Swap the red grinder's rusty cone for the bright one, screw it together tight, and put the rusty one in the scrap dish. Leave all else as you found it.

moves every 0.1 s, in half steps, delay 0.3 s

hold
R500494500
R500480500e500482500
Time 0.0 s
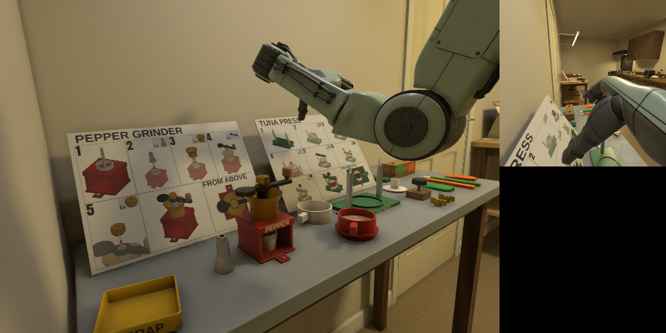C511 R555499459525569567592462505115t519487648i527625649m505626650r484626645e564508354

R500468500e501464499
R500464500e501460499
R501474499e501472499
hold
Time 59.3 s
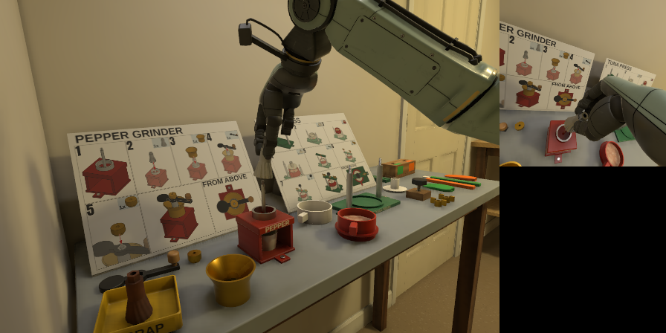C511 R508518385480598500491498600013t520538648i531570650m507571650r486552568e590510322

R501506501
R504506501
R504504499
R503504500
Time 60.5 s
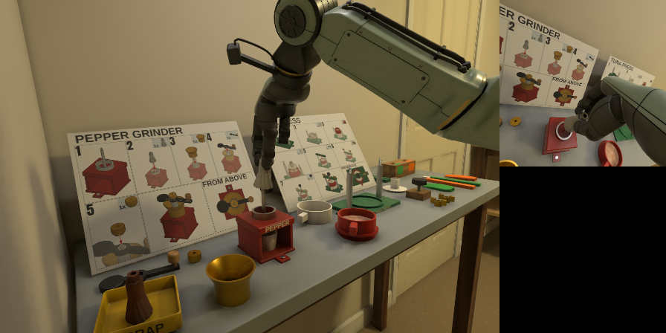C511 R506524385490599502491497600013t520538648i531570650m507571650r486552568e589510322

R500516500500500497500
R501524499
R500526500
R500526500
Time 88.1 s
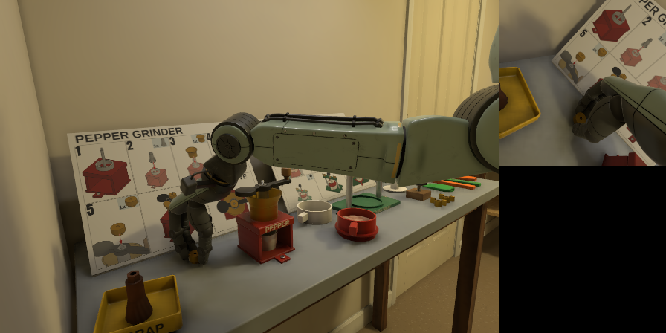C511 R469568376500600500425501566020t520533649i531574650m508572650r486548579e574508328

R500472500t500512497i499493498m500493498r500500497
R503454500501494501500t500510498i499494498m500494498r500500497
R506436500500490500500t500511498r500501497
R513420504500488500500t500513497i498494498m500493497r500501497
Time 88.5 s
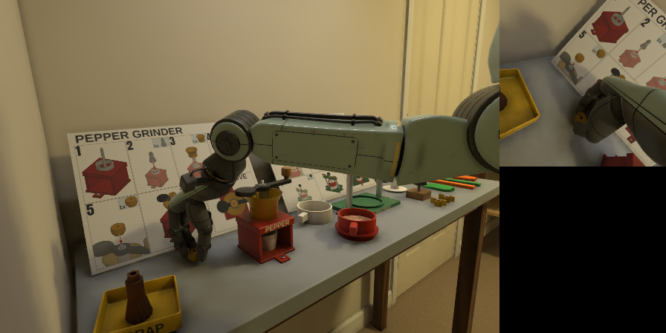C511 R469566376500600500425500566018t520535648i531573650m508571650r486548575e574508328

R521410507500486500500t501515496i498493498r500501497
R533408507499486499500t501516496r500501497
R544412509499486499500
R555420512500484497500m499492497r500501498
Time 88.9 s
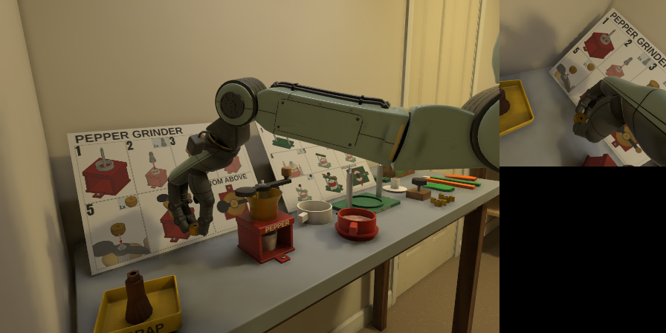C511 R470553377500600500421499561018t520535649i531573650m508571650r486549571e575509328

R564428515500484497500
R575438517499484499500
R582452519499486499500r500501499
R587474520500486497500
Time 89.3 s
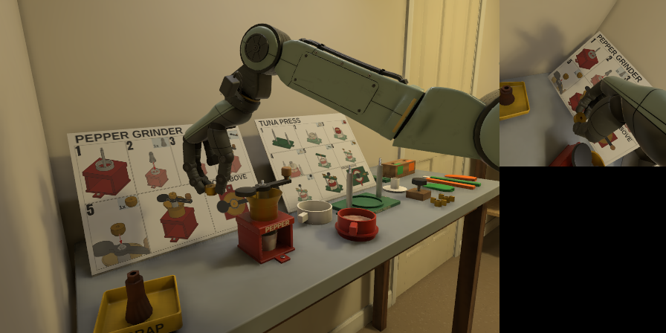C511 R480534379500600501414499551018t520535649i531573650m508571650r486550568e578509329

R579494519500486497500
R557516513497490497500
R530528507499494499500
R511522503500496497500
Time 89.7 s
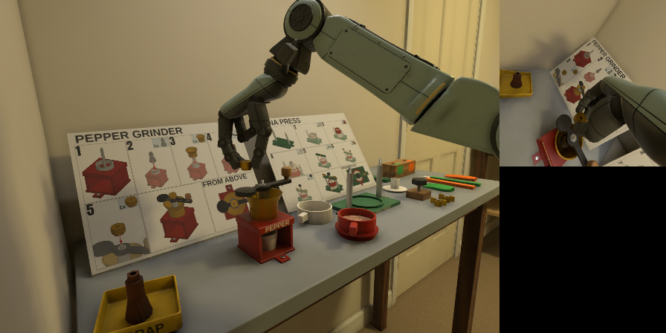C511 R497523383499600501409499541018t520535649i531573650m508571650r486551567e584510327

hold
R500500500
hold
R501502501
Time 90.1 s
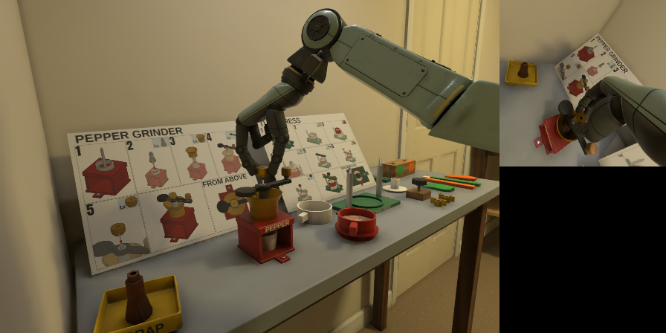C511 R505527385500600500407500536018t520535649i531573650m508571650r486551567e588510324

R499508501501500501500t500515496
R499516501
R500516500501500501500
R500514500500504503500
R500508500499516501500
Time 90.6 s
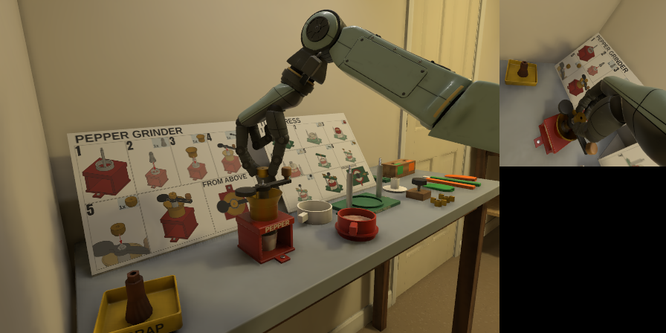C511 R505528385501600500407500536018t520535649i531573650m508571650r486551567e588510324

R501502501499530499500
R503500500499546499500
R504502499500556500500
R504502499500560500500
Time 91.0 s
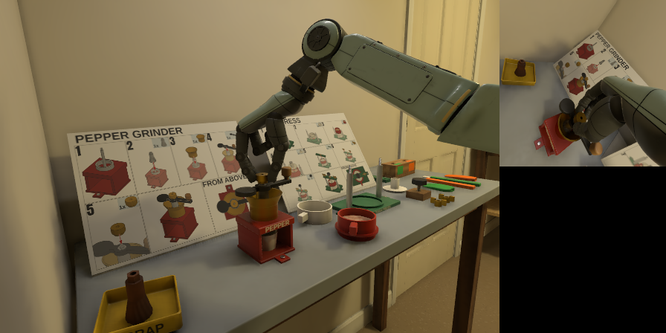C511 R505531385499600501408499538018t519535649i531573650m508571650r486551567e590510322

R501500499500562500500
R501502499501562499500
R501502499500562497500
R501502499499562499500
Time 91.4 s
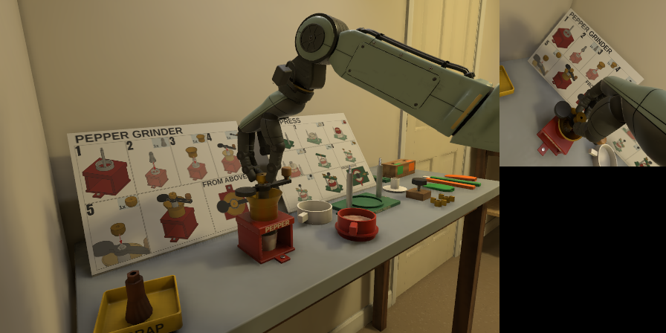C511 R505531385499600500431500573017t519536648i531574650m508571650r486551567e592510320

R501502499500556500500
R501500499500534500500
hold
hold
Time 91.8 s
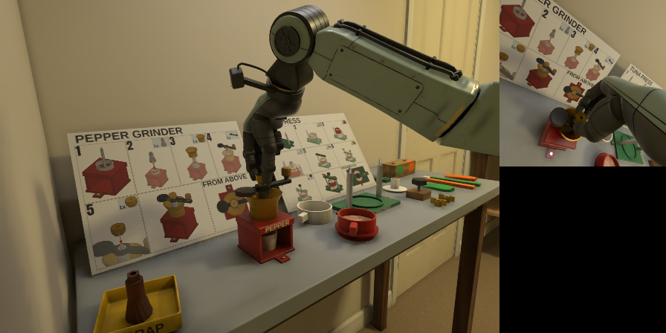C511 R505531385500600500467500594017t519536648i531574650m508571650r486551567e588510323

R501502499499510499500t500511497i499494498m500494497
R500502500499520499500t500504499i500498499m500498499
R500502500499522499500t500499500i500501500m500501500
R501502499500522500500
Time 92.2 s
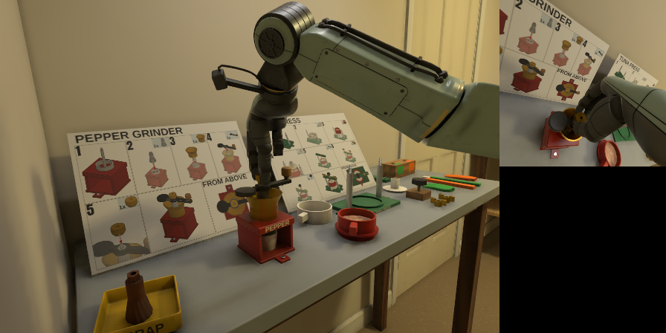C511 R505531385499600500488500599018t519536648i531574650m508571650r486551567e585510324

R501500499500522500500t500499500i500501500m500501500
R500500500500520500500i500501500
R499498504500512500500t500497500i500503500m500503500
R500498508t500493500i500506500m500508500r500499504
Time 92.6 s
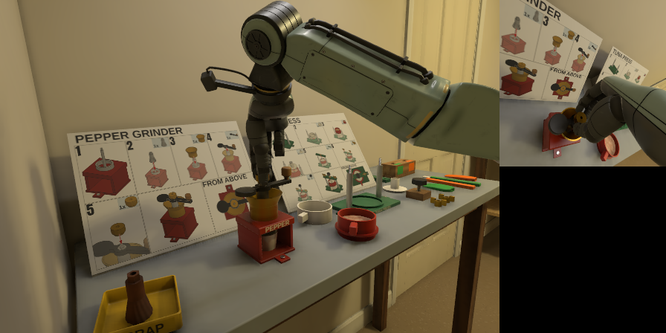C511 R505531385500600500502500600020t519534649i531575650m508573650r486551567e581510325

R500498511t501489500i500509500m500512500r500499506
R499500516500498500500t501487500i500510500m500513500r500499506
R485500524500490500500t501493500r500499507
R472500534500482500500t500499500m500504499r500499506
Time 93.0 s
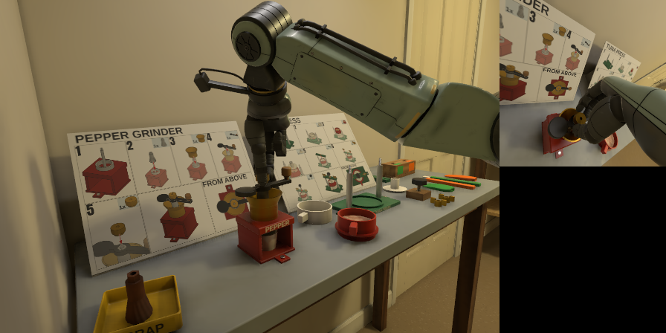C511 R505531385500600500514500599025t518532649i531577650m508574650r486551567e579509326

R478500543500478500500r500499505
R495500545501476499500t500506500r500499503
R515500537503476500500t498509499
R531500522501476501500t495509499
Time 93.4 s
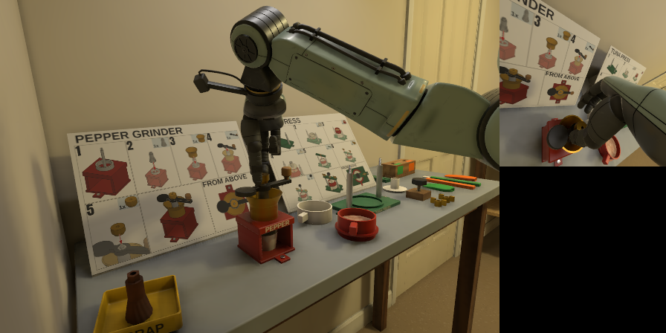C511 R503531390500600500509500600051t519518649i531588650m508588650r486550575e576509328

R538500498500476500500t492505499
R534500474500476500500t492500500
R516502457500476500500t494496500
R497504452500476500500t497494501
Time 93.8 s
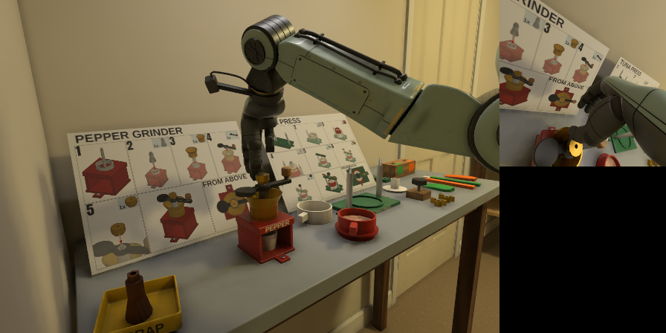C511 R502531398500600500491500600045t526524649i531588650m508589649r486548579e578509329

R474502461500476500500t500494501
R460500478500476500500t503495501
R453500502500476500500t504497500
R456500522499478501500t506501500
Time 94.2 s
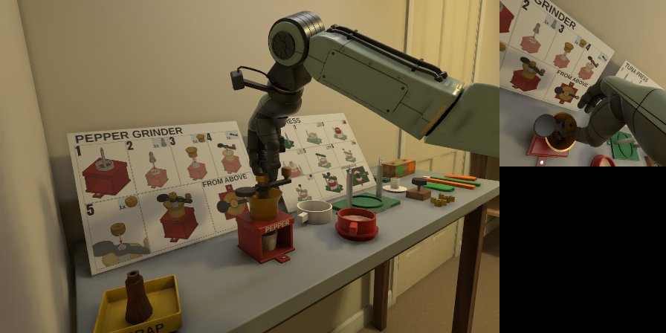C511 R507531391500600500471500596043t514527648i531588650m508589649r486548579e587510324

R471500536500478503500t507506500
R489500543501478501500t504512500
R512500537501478501500t498513499
R531500525500476500500t493511499
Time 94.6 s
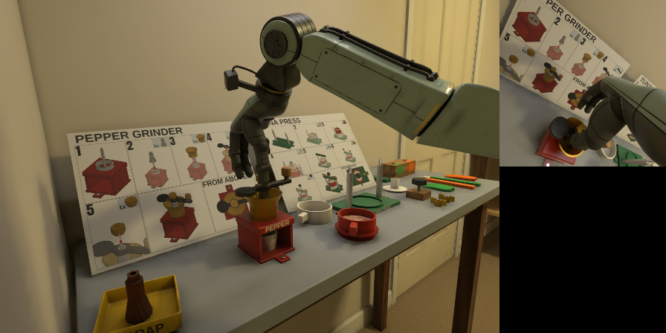C511 R498531390501600500454501589057t518512649i531588650m508589649r486548579e583510326

R542500499500476500500t490504499
R539502474500476500500t491498500
R522502457500476500500t494493501
R501502450500476500500t498490502
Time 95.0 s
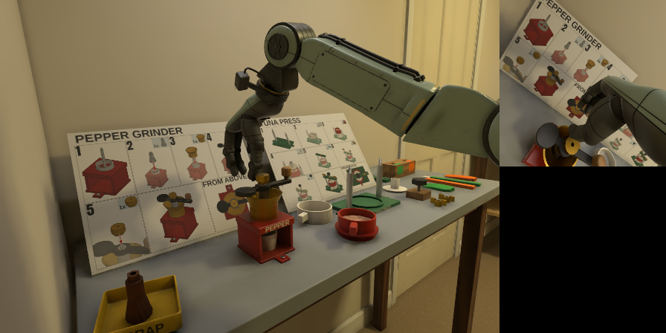C511 R498531396500600500440500580040t526529648i531588650m508589649r486548579e582510328

R480502458500476500500t502490502
R461502471500476500500t506494501
R453502494499478501500t508498501
R455502515499478501500t508504500
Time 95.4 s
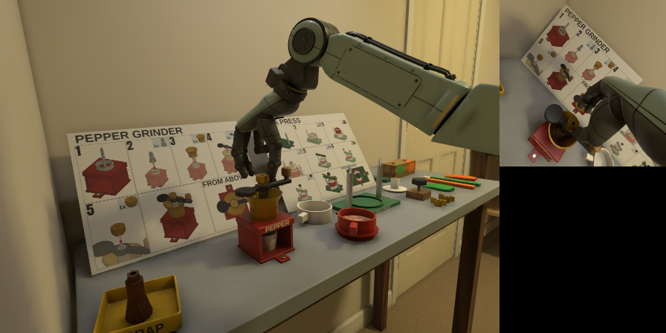C511 R503531389500600500426500567043t512526648i531588650m508589649r486548579e589510323

R469500531500478500500t505509500
R488500538500476500500t500512499
R515500534499476501500t494510499
R536500524499476501500t490505499
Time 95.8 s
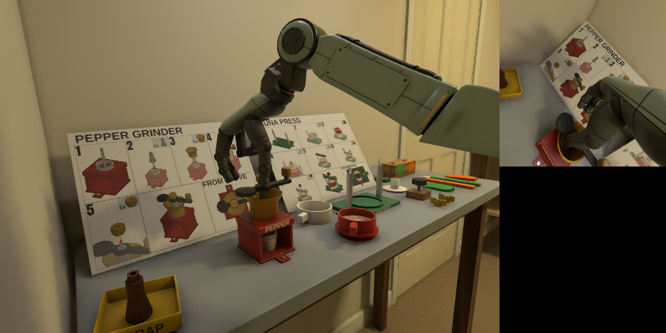C511 R495531386500600500415500553057t522512649i531588650m508589649r486548579e584510326

R547502501500476500500t489498500
R545502477500476500500t492492501
R528502457500476500500t497489501
R506502450499476499500t501490501
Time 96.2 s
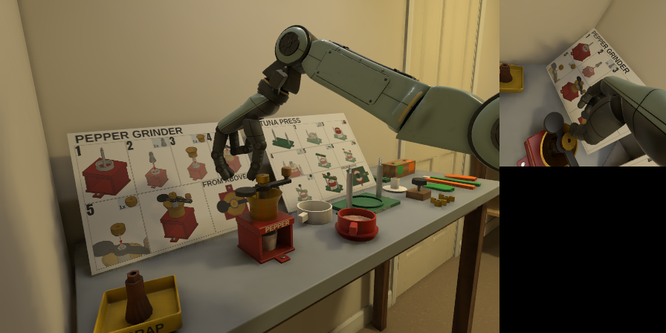C511 R494531392500600500408500539039t526531648i531588650m508589649r486548579e581509331

R484502456499476499500t505493501
R464502468499478499500t506498501
R455500489499478499500t507503500
R458500509500476500500t505507500
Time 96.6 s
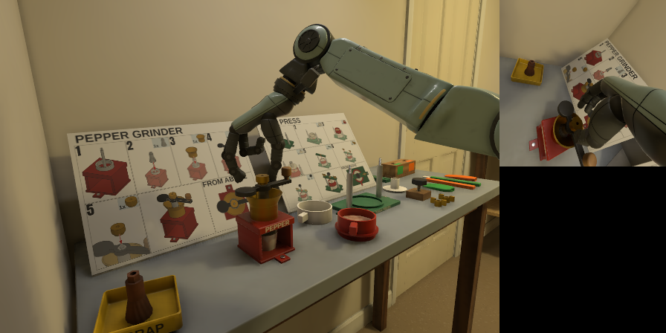C511 R501531386500600500402499520048t512521648i531588650m508589649r486548579e585510327

R472500526500476500500t500511499
R492500537499476501500t495510499
R516500538500476503500t490507500
R536502529500478500500t488500500
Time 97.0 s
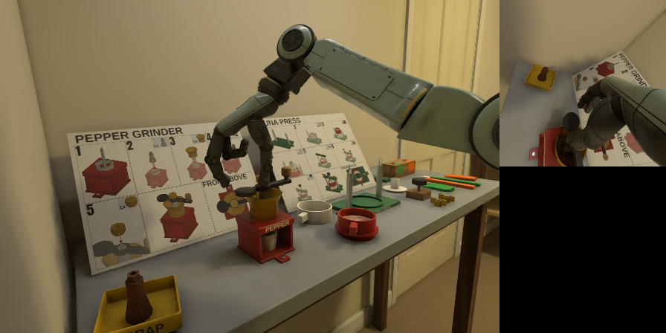C511 R493531382501600500400501502055t526515649i531588650m508589649r486548579e580509332

R531502514500486500500t490493501
Rt494489501
Rt498491501
Rt501495501
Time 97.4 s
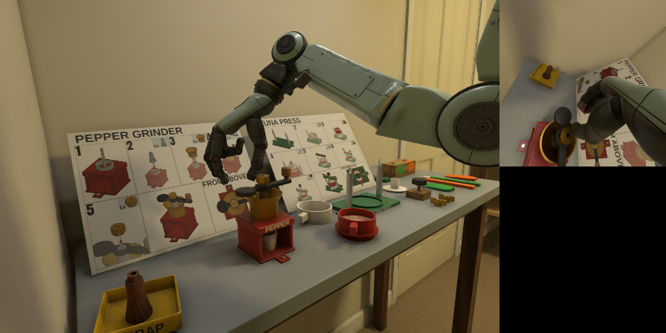C511 R495531388500600500401500485036t520534647i531588650m508589649r486548579e576508338

Rt504498501
Rt505500500
R501500501t505501500
R501502501
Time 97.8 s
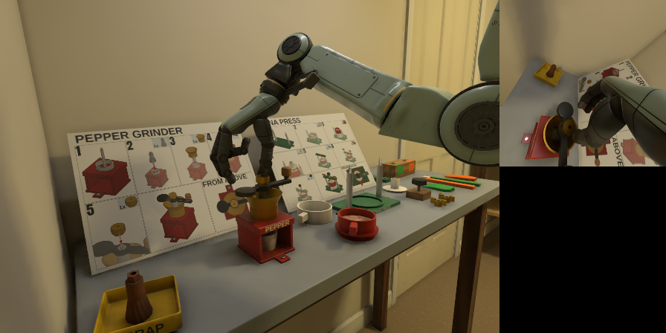C511 R497531388499600500401500483047t515522648i531588650m508589649r486548579e577508338

hold
Rt503501500
hold
hold
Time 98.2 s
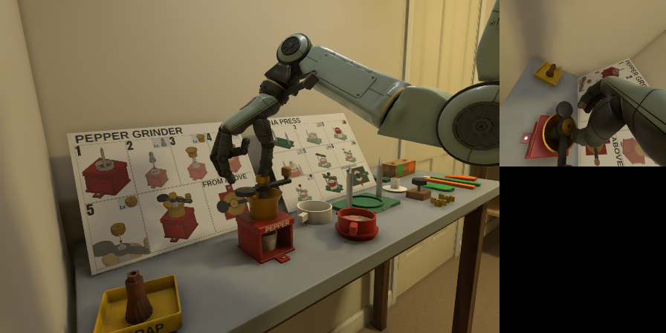C511 R497532389500600500401500483047t518522649i531588650m508589649r486548579e577508338

R518500487500490500500t503501500
R532500476500480500500
R528500463499478499500
R512498456499478499500t506501500
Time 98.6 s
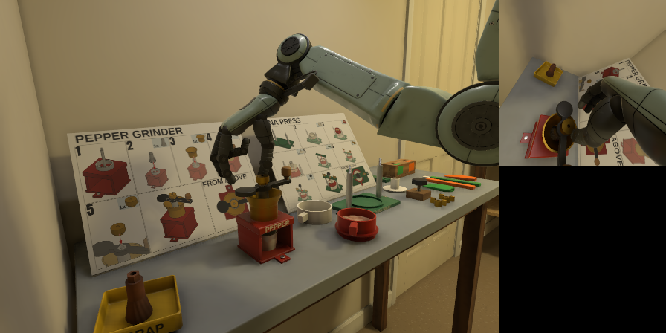C511 R497532389500600500401500483047t519522649i531588650m508589649r486548579e577508338

R490498456500478500500
R473500465500478500500
R463500481499476499500t500503500
R463500498499476499500t498503500
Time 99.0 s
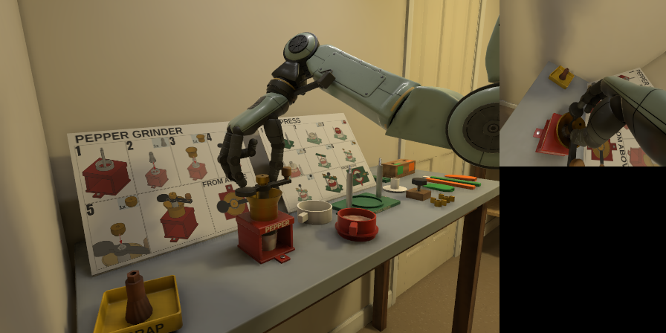C511 R502532382500600500406500467050t520520649i531588650m508589649r486548579e579508336

R475500517499478501500t496502500
R489500531499478501500t493501500
R508500535500476500500t491497500
R523502536500478500500t491492501
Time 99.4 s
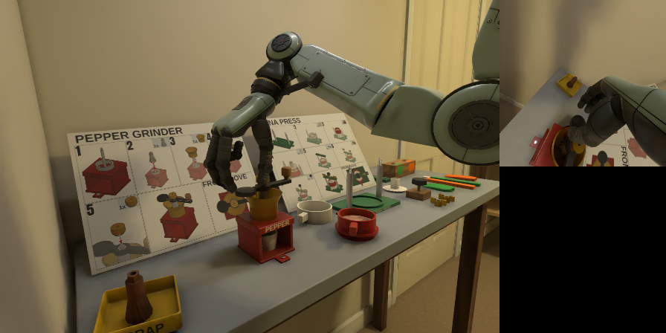C511 R496532376501600500412501453047t526522649i531588650m508589649r486548579e574507339

R524502535500488500500t494488501
R522500529t498486502
R524498518t501493501
R530500507t503501500
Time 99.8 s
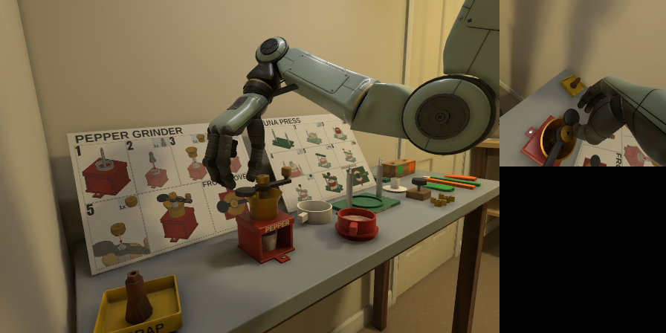C511 R495531383500600500422500437037t517532647i531588650m508589649r486548579e569505346

R534504494
R532504487500498500500
R521502490t501502500
hold
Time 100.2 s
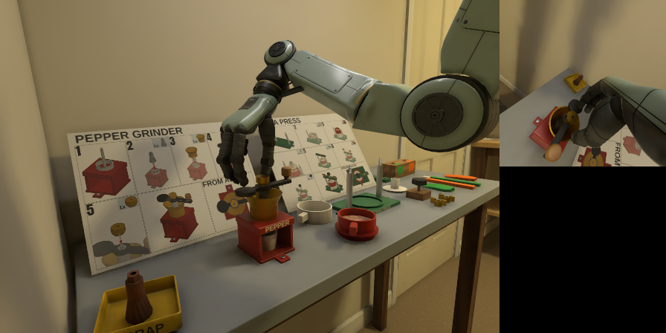C511 R501532387500600500423500436050t517519649i531588650m508589649r486548579e571505348

hold
hold
hold
hold
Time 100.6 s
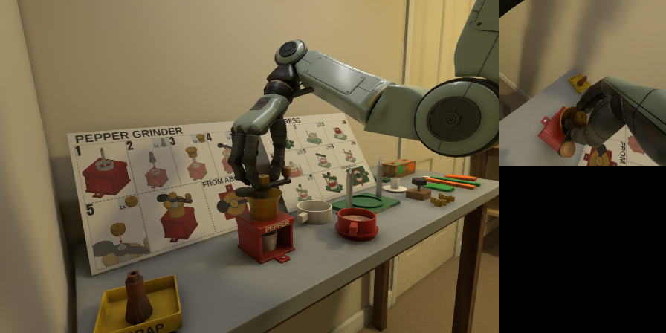C511 R506532385500600500424500436046t519523649i531588650m508589649r486548579e573506345

R501498499
hold
R499500499
hold
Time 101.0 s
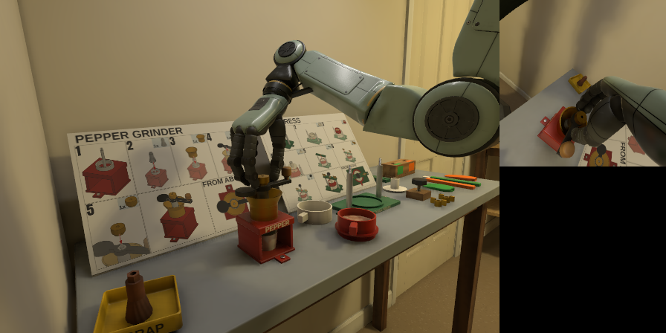C511 R505532385500600500424500435046t519523649i531588650m508589649r486548579e573506345

hold
Rt500502500i500498500m500499500
Rt500505500i500494500m500495500
Rt500509500i500491500m500492500
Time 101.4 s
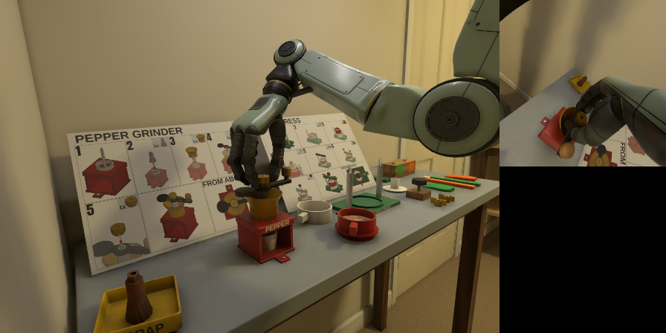C511 R505532385500600500424500435046t519523649i531588650m508589649r486548579e573506345

Rt500511500i500489500m500490500
Rt500511500i500489500m500489500
Rt500506500i500494500m500494500
Rt500499500i500498500m500496500
Rt501509497i499494498m500497498
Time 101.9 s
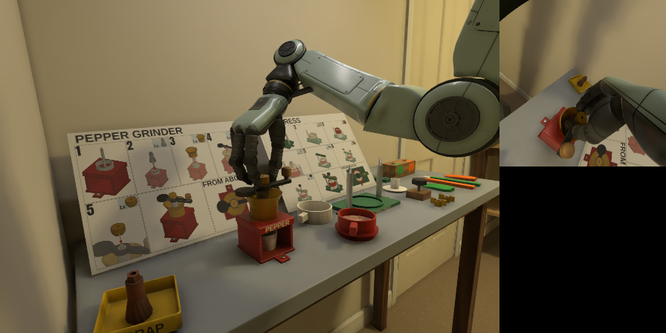C511 R505532385500600500424500435030t519532649i531580650m508581650r486548579e573506345

Rt503528490i497485495m500488495r500500497
Rt506543481i496477491m499481491r500500496
R500500500500506500500t507545478i496476490m499480490
R500498500500536500500t506544479i496476490m499480490r500500497
R500498500500566500500t505541481i495477491m499481491r500500497
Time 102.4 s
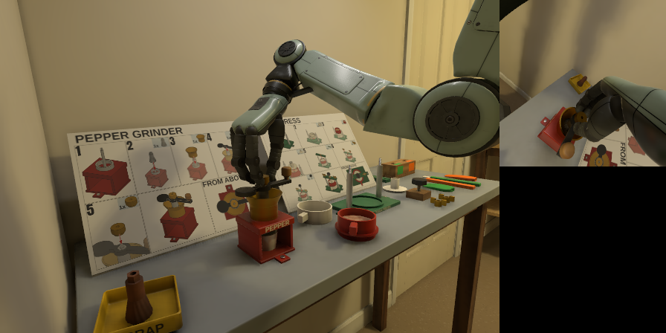C511 R505532385500600500424500435018t519537648i531574650m508574649r486548579e573506345

R500498497501578501500t504538483i495479492m498482492r500500497
R500498497503580500500t504534486i496481493m498485493r500501497
R500500500500580500500t503530488i497483494m500487494r500501497
R499500501501578501500t502525491i497486495m501489496r500501497
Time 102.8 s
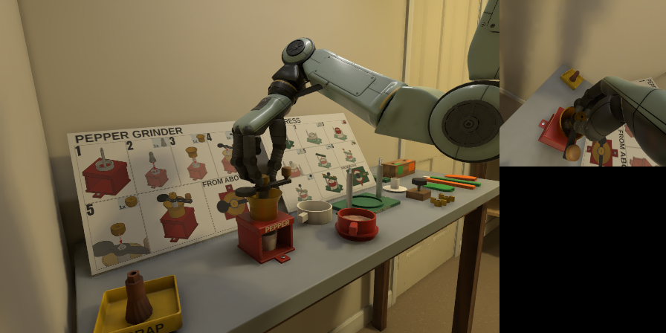C511 R505532385500600499413500451015t520539648i532573650m509574649r486548575e578508339

R499498501503572500500t502523492i497487496m501490496r500501497
R499498501503568500500t502522493i497488496m500491496
R500500503501558501500t504520494i497489497r500501498
R500500503500486500500i497491497r500502499
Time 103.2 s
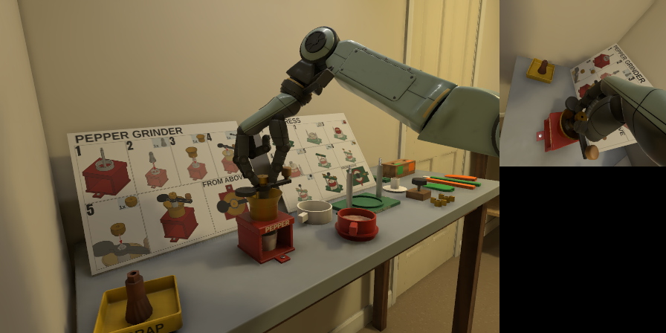C511 R505532385500600499402500517016t519538648i532573650m508574649r486550570e587510326

Rt508521494
Rm500490496
hold
hold
